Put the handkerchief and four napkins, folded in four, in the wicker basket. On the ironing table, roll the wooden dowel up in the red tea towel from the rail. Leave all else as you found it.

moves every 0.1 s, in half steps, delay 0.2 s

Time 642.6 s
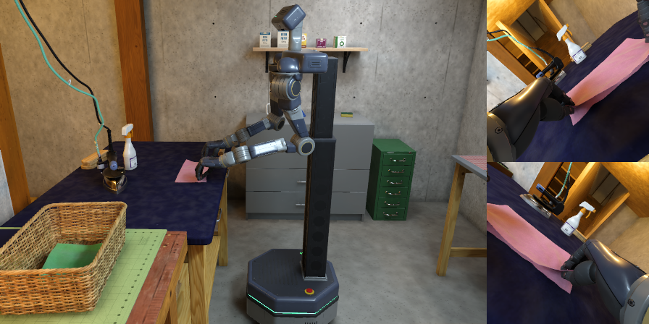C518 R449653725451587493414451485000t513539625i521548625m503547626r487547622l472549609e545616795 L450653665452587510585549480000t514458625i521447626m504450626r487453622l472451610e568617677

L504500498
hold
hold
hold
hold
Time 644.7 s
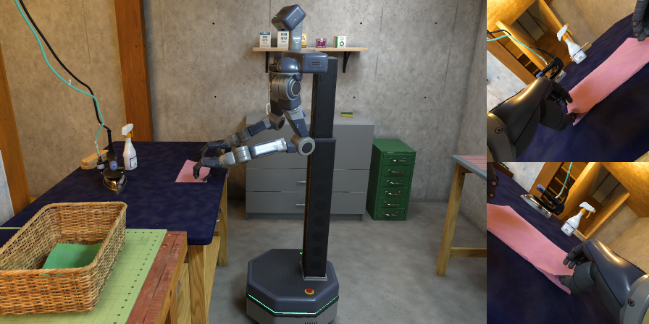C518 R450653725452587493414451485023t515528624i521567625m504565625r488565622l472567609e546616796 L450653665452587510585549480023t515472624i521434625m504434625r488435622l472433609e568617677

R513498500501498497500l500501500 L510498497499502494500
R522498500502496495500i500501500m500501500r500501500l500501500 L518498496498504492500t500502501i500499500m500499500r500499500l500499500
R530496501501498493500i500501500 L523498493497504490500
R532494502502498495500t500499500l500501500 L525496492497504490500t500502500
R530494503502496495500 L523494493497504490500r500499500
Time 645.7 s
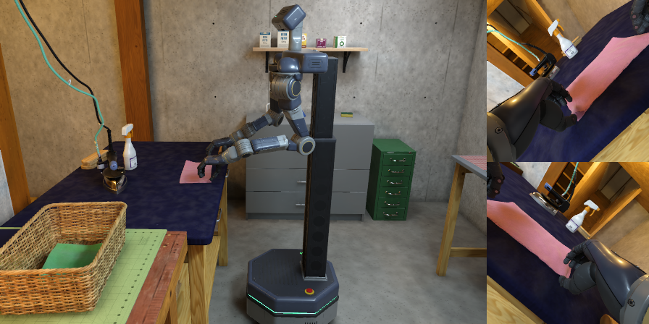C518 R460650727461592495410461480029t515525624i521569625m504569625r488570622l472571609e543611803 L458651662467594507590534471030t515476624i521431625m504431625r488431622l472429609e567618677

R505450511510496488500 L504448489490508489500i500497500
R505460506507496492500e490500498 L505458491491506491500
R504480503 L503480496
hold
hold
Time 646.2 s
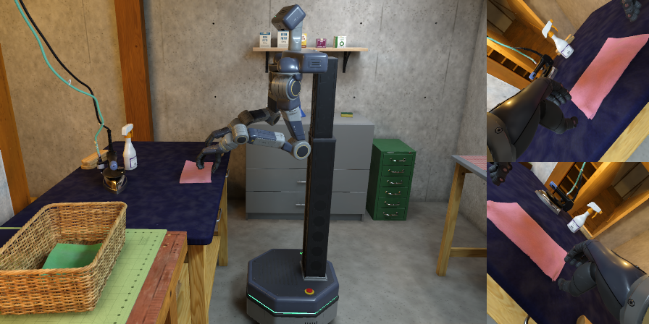C518 R461640729469595501408470473040t515520624i521574625m504574625r488575622l472577609e540610804 L459640659476597500590523463040t515481624i521426625m504426625r487425622l472423609e562621670

hold
hold
R497492499503488496500t500499500i500501500m500501500r500501500l500501500 L482490504499512498500t500501500i500499500m500499500r500499500l500499500
R494482496505476493500t500498500m500502500l500502500 L465482511497524495500t500502500i500498500m500498500r500498500l500498500
R492480493505472491500i500501500 L461482515496528493500
R491482491505472491500t500498500i500502500r500502500l500502500 L462482519496528493500i500498500l500498500
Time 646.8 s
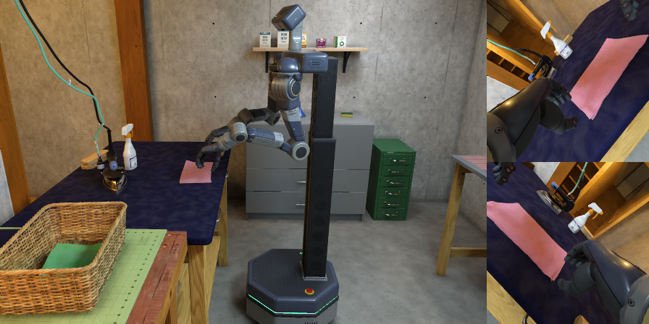C518 R461638729471596500410473467041t515519624i521575625m504575625r488575622l472577609e536608806 L456638660477597501588521457041t515481624i521425625m504425625r487425622l472423609e555623663

R493484490507472492500 L465482519495526494500
R494484487507472492500t500498500i500502500m501501500l500502500 L468484520495526494500t501502500m500498500r500498500
R496486487505472491500r500501500 L470488521496528493500i500499500l500499500
R495490485505472491500t500498500i500501500m500502500r500502500 L471490523496528493500t500502500i500498500l500498500
R494492483505472491500i500501500l500501500 L470490526496526493500
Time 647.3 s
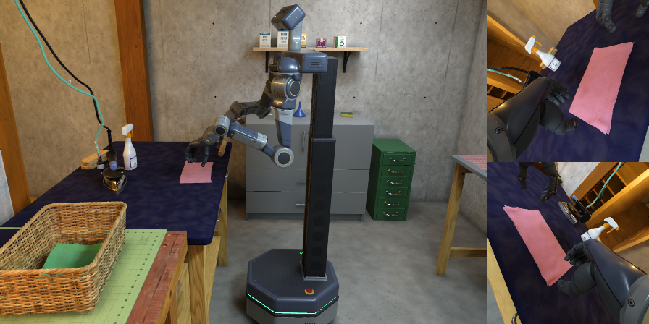C518 R458634726480598499420483442045t515517624i521577625m504577625r488577622l472580609e522597813 L446634665485599502575513435045t515483624i521423625m504423625r487422622l472420609e536623646

R493494481505472491500t501498500i500502500m500502500l500502500 L472492525496526493500t500502500i500498500m500499500r500499500e438478459
R493494481505474491500r500501500 L475494526496528496500e440476465
R495496480505474491500l500501500 L477496527496528496500
R495498480504470494500 L478498528497528495500
R493500477502468495500 L479500530498528496500r500499500
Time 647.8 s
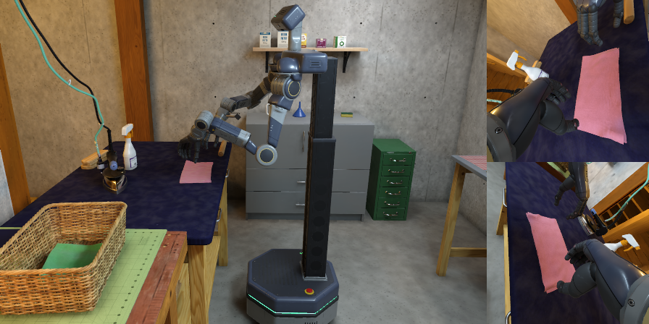C518 R456632721488599500437493422050t515515624i521579625m504579625r488579622l472582609e507584814 L438632672492600500555505417049t515486624i521421625m504421625r487421622l473419609e519617637

R494502474502470495500e458464483 L483502533499528498500
R495504471502470495500 L484504535499530498500
R495506467502470495500 L485506537498530496500
R495508462500468496500 L485508538498528496500
R494510461500468496500 L484508539498528496500
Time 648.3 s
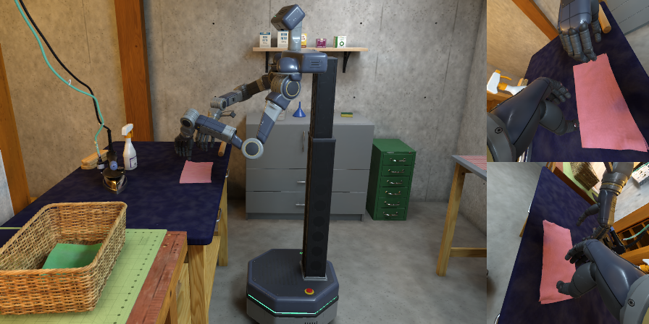C518 R454633715493600500460498408050t515514624i521579625m504579625r488580622l472582609e498577810 L432633680495600500532501405050t515486624i521421625m504421625r487420622l473419609e508611635

R493510459502470495500 L487510542499530498500
R494512456502470495500 L490512543499530498500
R495514458502470495500e469504446 L492512542498526496500
R498508474501482497500 L495506527499516498500
hold
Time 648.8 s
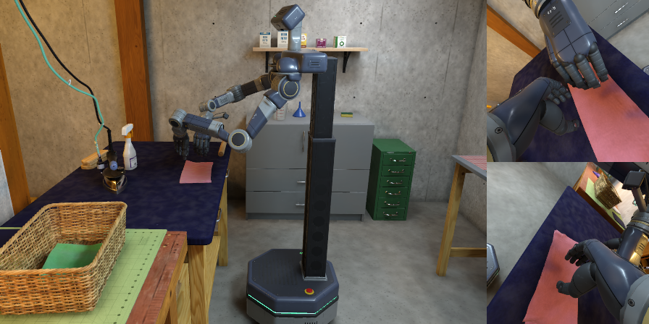C518 R452636702500600501492500400050t515514624i521579625m504579625r488580622l472582609e487577795 L428637693499600499502499400050t515486624i521421625m504421625r487420622l473419609e493601641

hold
hold
hold
hold
R506518490500496500500 L505518502500496500500
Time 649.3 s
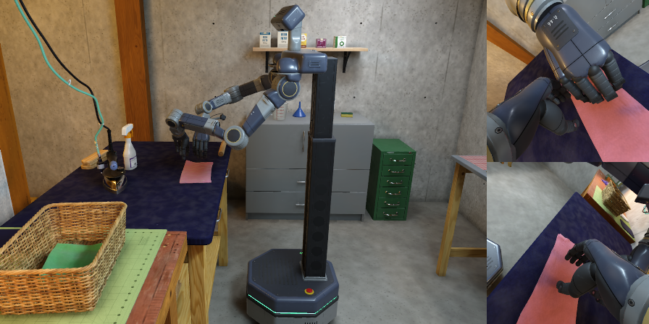C518 R451637700500600501497501400050t515514624i521579625m504579625r488580622l472582609e486577793 L427637695500600498497498400050t515486624i521421625m504421625r487420622l473419609e492600642

R513536480500492500500 L510536502500494500500
R513538480500492500500 L512540501500492500500
R511534486500492500500 L510536502500492500500
R506532495 L505532502
R504530500e503512492 L503530501500498500500
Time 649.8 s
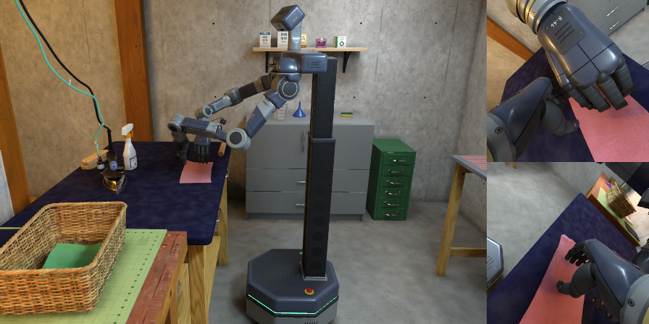C518 R453644697500600501502501400050t515514624i521579625m504579625r488580622l472582609e486581789 L429645695500600499502499400050t515486624i521421625m504421625r487420622l473419609e496604642

R503528501e504510494 L503528501
R503526501e505512493 L503524501
R503522501e505512493 L503522501
R502518499e504510494 L502518499
R502510499 L502510499
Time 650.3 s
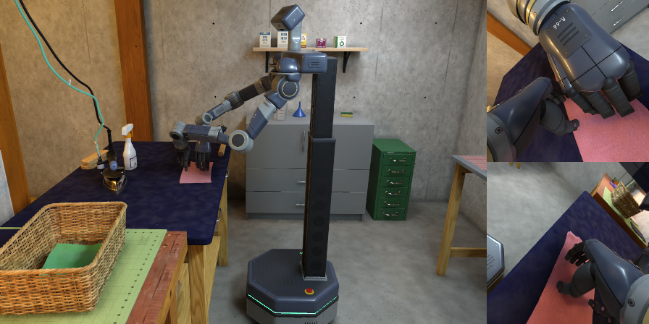C518 R454653697501600501503501400050t515514624i521579625m504579625r488580622l472582609e487585787 L429653696501600499503499400050t515486624i521421625m504421625r487420622l473419609e498605643

hold
hold
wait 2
R503502501 L503502501
R503506501 L503504501
R500506500 L503506501
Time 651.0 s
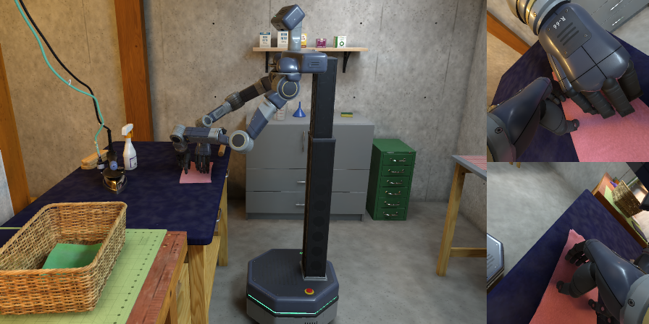C518 R454655696500600501503501400050t515514624i521579625m504579625r488580622l472582609e488586787 L429655696500600499503499400050t515486624i521421625m504421625r487420622l473419609e498606644

R501506502 L502506499
R503506501 L502506499m501499500
hold
Rt500500501 Lm501498500
Rt500504500i500496500m500496500r500496500l500495500 Lt500496500i500504500m500503501r500504500l500505500
Rt500505500i500495500r500495500 Lt500495500i500505500m500504500r500505500l500506500
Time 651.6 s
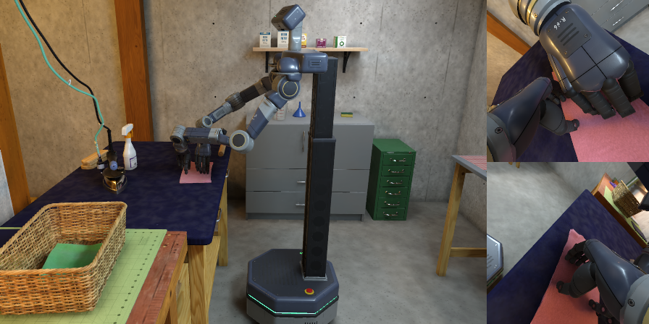C518 R454655696500600500503500400050t515514624i521579625m504579625r488580622l472582609e488586786 L429655696500600499503499400050t515486624i521421625m505421625r487420622l473419609e498606644

Rm500495500r500495500l500495500 Lt500495500r500505500l500506500
Rt500504500i500496500m500496500r500494500l500495500 L504506498t500495500i500505500m500505500r500506500l500506500
Rt500504500i500496500m500496500r500494500l500495500 Lt500496500r500506500l500506500
Ri500496500m500496500r500494500l500495500 Lt500496500i500504500m500504500r500506500l500505500
Rt500504500i500496500m500496500r500494500l500495500 Lt500495500i500504500m500504500r500506500l500505500
Rt500504500i500496500m500496500r500494500l500495500 Lt500495500i500504500m500504500r500506500l500505500
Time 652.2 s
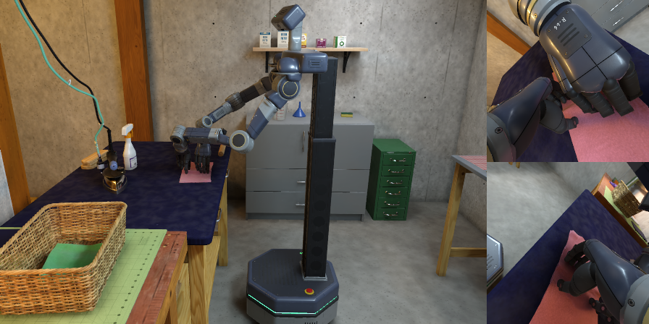C518 R454655696500600500503500400039t515519624i521573625m504572625r488571622l472573609e488586786 L429655696500600499503499400037t515480625i521427625m504428625r487429622l473429609e498606644

Rt500504500i500496500m500496500r500494500l500495500 Lt500495499i500504500m500504500r500506500l500505500
Rt500505500m500496500r500494500l500495500 Lt500495499i500504500m500504500r500506500l500505500
Rt500505500i500496500m500496500r500494500l500495500 Lt500495500i500504500m500504500r500506500l500505500
Rt500505500m500496500r500494500l500495500 Li500504500m500504500r500506500l500505500
Rt500505500i500497500m500496500r500494499l500495500 Lt500497500i500504500m500504500r500506500l500505500
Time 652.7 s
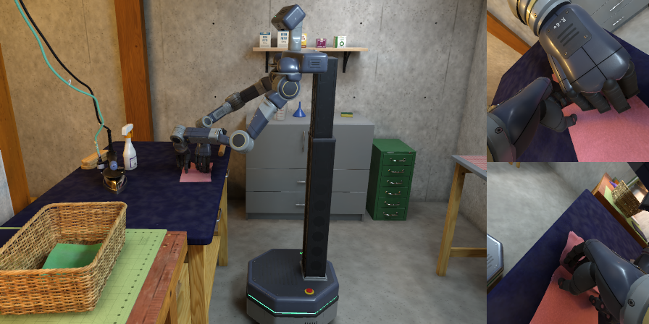C518 R454655696500600500503500400030t515523624i521568625m504566625r488562622l472566609e488586786 L429655696500600499503499400025t515473624i521432625m504434625r487438622l473436609e498606644

Rt500505500i500497500m500496500r500494499l500495500 Lt500496500i500504500m500504500r500506500l500505500
Rt500506500i500497501m500496501r500494500l500495500 Lt500495500i500504500m500504500r500506499l500505500
Rt500506500i500497501m500496501r500495500l500495500 Li500504500m500504500r500506499l500505500
Rt500506500i500496500m500495500r500495500l500495500 Lt500495500i500504500m500504500r500506500l500505500
Rt500506500i500494500m500494500r500495500l500495500 Lt500495500i500504500m500504500r500505500l500505500
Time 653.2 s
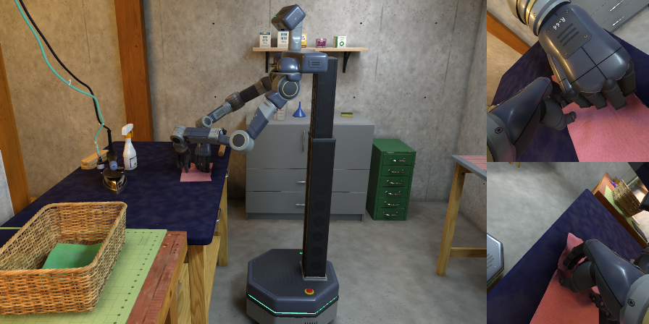C518 R454655696500600501503501400019t515528625i521563625m504560625r487553622l472558609e488586786 L429655696500600499503499400014t515468624i521437625m504440625r487447622l472444609e498606644

Rt500507500i500495500m500494500r500496500l500495500 Lt500494500i500504500m500504500l500505500
Rt500508500i500495500m500494500l500495500 Lt500494499i500504500m500504500
Rt500507499i500494500m500494499 Lt500493499i500505500m500505500
Rt500502499i500494500m500494499 Lt500493499i500506500m500505500
Ri500493499m500494499 Li500506500m500506500
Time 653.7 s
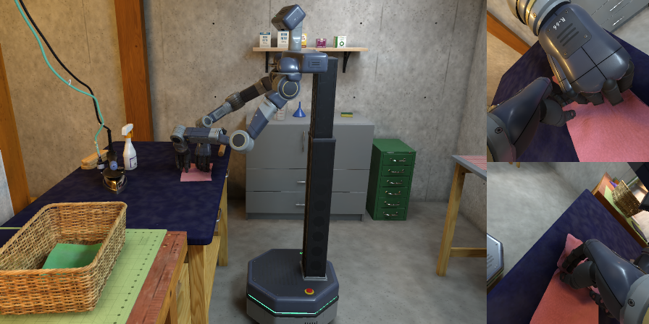C518 R454655696500600501503501400006t515534626i521556626m504553626r487548622l472550609e488586786 L429655696500600499503499400006t515464625i521441626m504444626r487453621l472451609e498606644

Ri500493498 Lt500499499i500507499m500506499
Rt501509498i500497499m500499499 Li500508499m500502499
Rt502515496i500495498m500498498 Li500508498
Rt502521494i499493497m500497497 Lt499496499i499503499m500502499
Lt500490498i499505498m500503499
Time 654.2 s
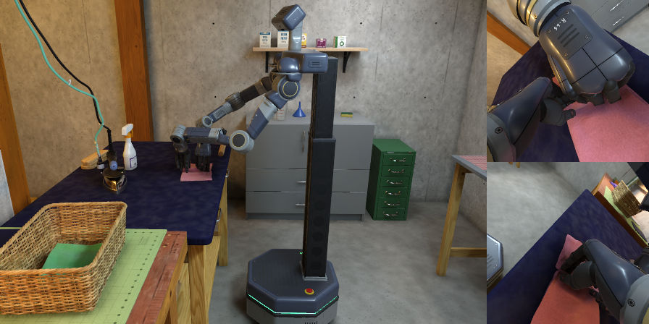C518 R454655696500600500503500400003t514532625i521551626m504549626r487547622l472549609e488586786 L429655696500600499503499400002t516464625i522446626m504448626r487453621l472451609e498606644

Lt501484495i499507497m500505498
Lt501482494i499509496
Lm500506497
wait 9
R504500503 L501500497
R504494503 L501494497
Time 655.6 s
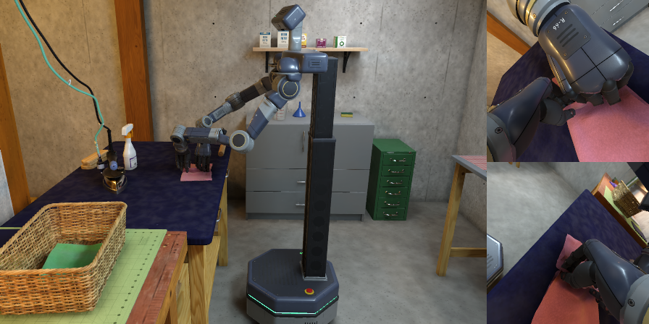C518 R453655696500600500503500400002t514535625i521552626m504551626r487548622l472549609e488586786 L429655696500600499503499400000t516463625i521447626m503448626r487453621l472451609e498606644

R501488502i500491496 L502486499
R503480501 L502478499
R504474500 L503474501
R503472501 L503472501
R503470501e491482504 L502468499
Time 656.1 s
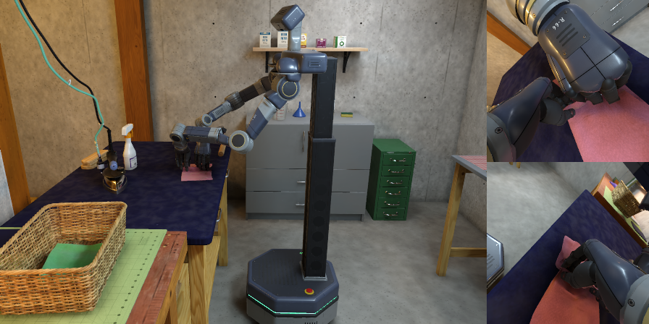C518 R454652696500600501503501400001t514536625i522553626m504551626r487548622l472549609e487584788 L429652696500600499503499400000t515462625i521447626m503449626r487453621l472451609e498605643

R503466501 L502466499
R502464499 L503462501
R500464500 L503462501e489486492
R503476501 L503476501
hold
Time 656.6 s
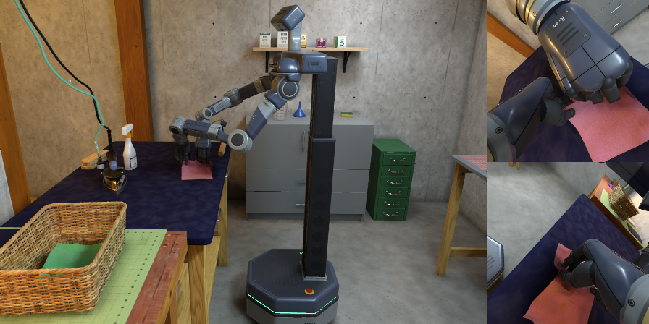C518 R453643696500600501503501400001t514536625i522553626m504551626r487548622l472549609e485579789 L429643696500600499504499400000t515462625i521447626m503448626r487453621l472451609e496604642

hold
hold
hold
R503478501 L502478499
R503456501 L502456499
R503450501 L503448501
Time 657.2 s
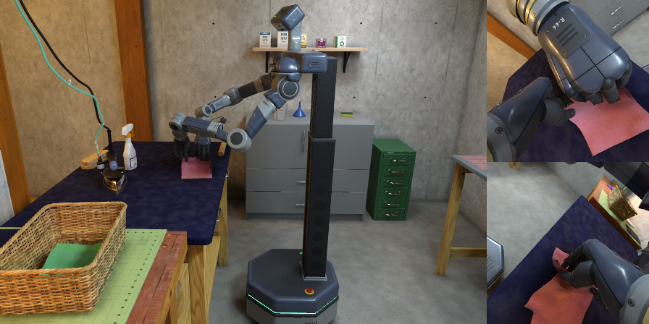C518 R454640696501600501503501400001t514536625i522553626m504551626r487548622l472549609e485578790 L429641696501600498503498400000t516462625i521447626m503448626r487453621l472451609e495603641

R503450501e491472504 L503450501
R502450499e491470504 L503450501
R502450499e492476502 L503450501
R504450500e493476504 L502450499
R503450501e493474504 L502450499
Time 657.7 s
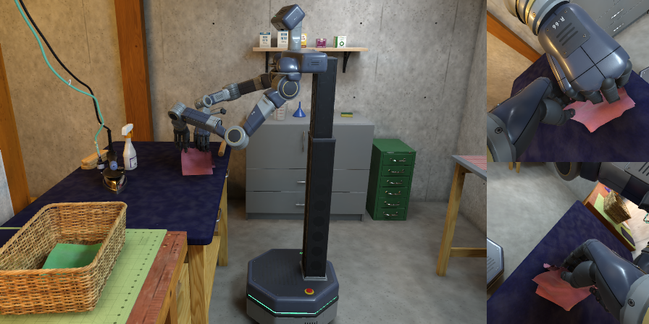C518 R453626696500600501503501400001t514536625i522553626m504551626r487548622l472549609e483571792 L429627696500600499503499400000t515462625i521447626m503448626r487453621l472451609e492599640

R502450499e494476501 L503450501
R503456501e496482500 L503454501
R503472501e497490499 L503472501
Re497494499
hold
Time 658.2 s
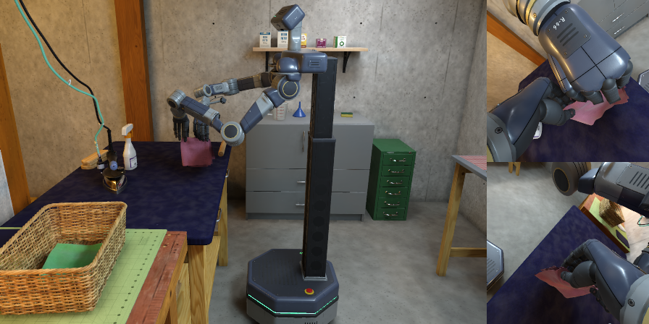C518 R453614696500600501503501400001t514536625i522553626m504551626r487548622l472549609e482565792 L429614696500600499504499400000t516462625i521447626m503448626r487453621l472451609e488595640

hold
hold
hold
hold
hold
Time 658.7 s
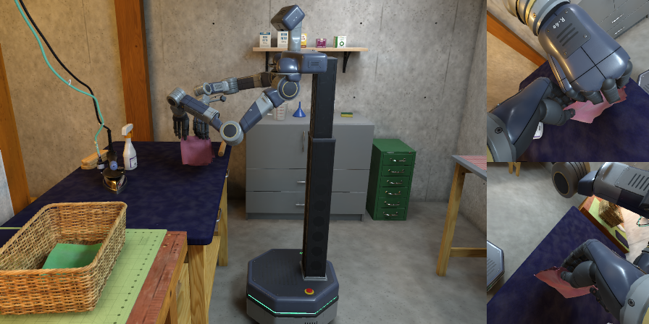C518 R453613696500600501503501400001t514536625i522553626m504551626r487548622l472549609e481565792 L429614696500600499503499400000t515462625i521447626m503448626r487453621l472451609e488595640

hold
hold
hold
hold
hold
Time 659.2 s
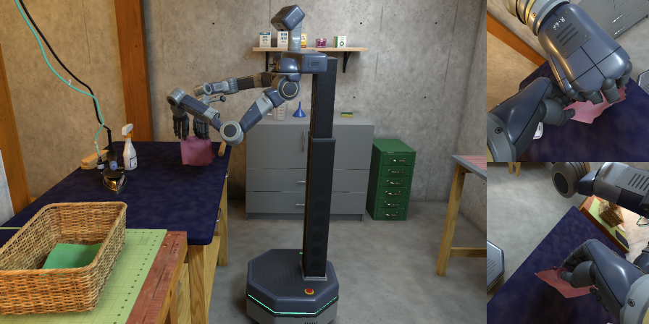C518 R453613696500600501503501400001t514536625i522553626m504551626r487548622l472549609e481565792 L429614696500600499503499400000t515462625i521447626m503448626r487453621l472451609e488595640

hold
hold
hold
hold
hold
hold
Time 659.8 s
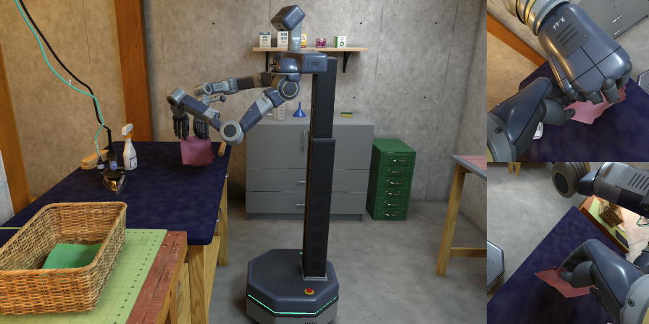C518 R454613696500600501503501400001t514536625i522553626m504551626r487548622l472549609e481565792 L429614696500600499503499400000t515462625i521447626m503448626r487453621l472451609e488595640

R490478507500496500500 L489478505501498502500
R477460516500494500500 L477458511501494502500
R472454520498494501500 L474452515500494500500
R472454520500494500500 L474454515500494500500
R472454520500494500500 L474454515500494500500
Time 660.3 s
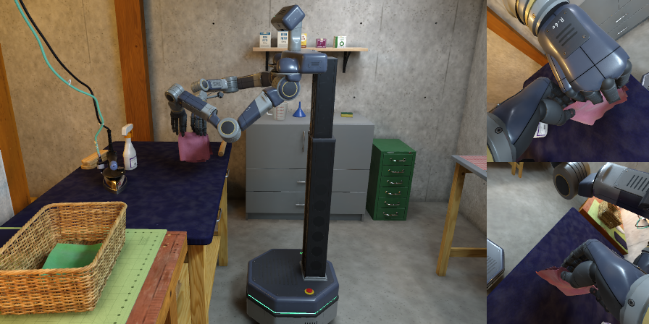C518 R449607699500600500507500400001t514536625i522553626m504551626r487548622l472549609e481562792 L425607698500600499507499400000t516462625i521447626m503448626r487453621l472451609e484590642

R473454518500494500500e495476494 L473454513500494500500
R473454518500494500500e494474492 L473454513500494500500
R475456517500492500500e492474488 L475454512501492502500
R473456518501494502500 L476456514501492502500
R472454520503494501500 L473454513498494501500
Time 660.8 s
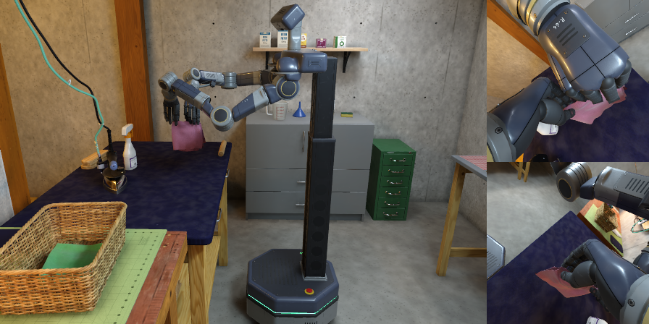C518 R441594704500600500513500401001t514536625i522553626m504551626r487548622l472549609e479556791 L416594702500600499513499401000t516462625i521447626m503448626r487453621l472451609e477578646

R474454520500494500500 L473454513498494501500
R473454518500494500500 L475454512501494502500
R473454518500494500500 L476454514501494502500
R473454518500494500500 L475454512500494500500
R474456520500494500500 L475456512500494500500
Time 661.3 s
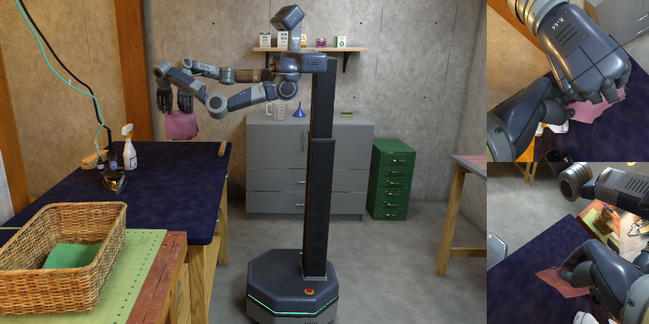C518 R432582710500600500519500402001t514536625i522553626m504551626r487548622l472549609e477549786 L408582705500600499519499402000t516462625i521447626m503448626r487453621l472451609e472565652

R478460518500494500500 L475458512501494502500
R487474511 L486474507
R499490503 L499490503498498501500
hold
hold
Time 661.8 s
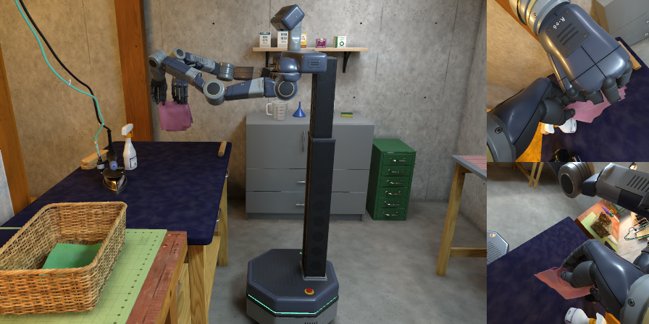C518 R427573713500600500523500403001t514536625i522553626m504551626r487548622l472549609e476544782 L403574708500600499523499403000t516462625i521447626m503448626r487453621l472451609e470554657

hold
hold
R503500501 L506500499
R503502501
Re498490496
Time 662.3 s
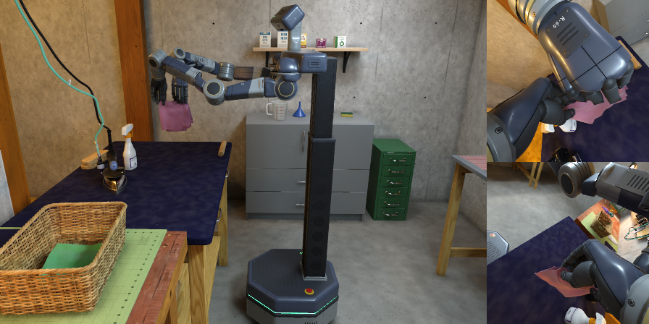C518 R427573713500600500523500403001t514536625i522553626m504551626r487548622l472549609e476544782 L403574708500600498523498403000t516462625i521447626m503448626r487453621l472451609e470554657

hold
hold
hold
hold
hold
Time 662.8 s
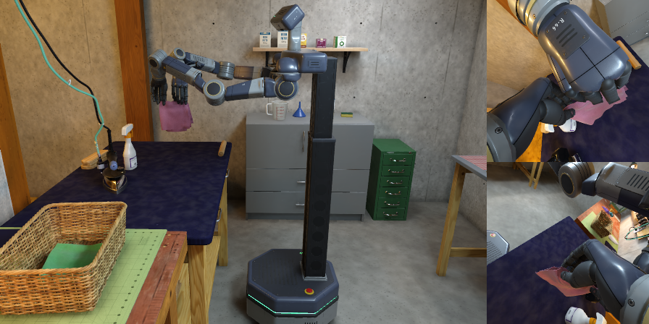C518 R427574713500600500523500403001t514536625i522553626m504551626r487548622l472549609e476543782 L403574708500600498523498403000t516462625i521447626m503448626r487453621l472451609e470555657

hold
R504498500 B500503500
B500508500
B499515499
L505498491502500499500 B499521499
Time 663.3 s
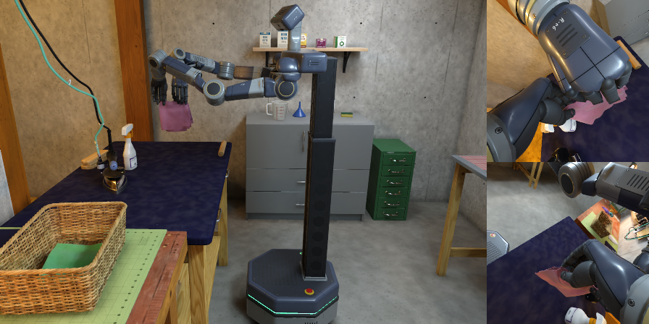C518 R427574713500600500523500403001t514536625i522553626m504551626r487548622l472549609e476543781 L403574707500600498523498403000t516462625i521447626m503448626r487453621l472451609e470555656

B500527498
B500533498
B499539498
B499544498
B499548497
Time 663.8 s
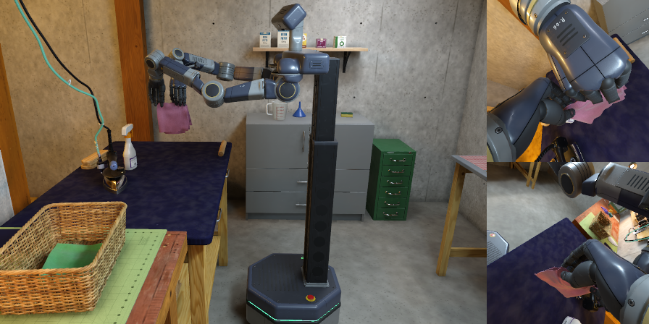C518 R426574697500600500522500402001t514536625i522553626m504551626r487548622l472549609e476543765 L403574691501600499522499403000t516462625i521447626m503448626r487453621l472451609e470555640

B499552497
B499556497
B499559497
L503500496 B499562496
B499564496
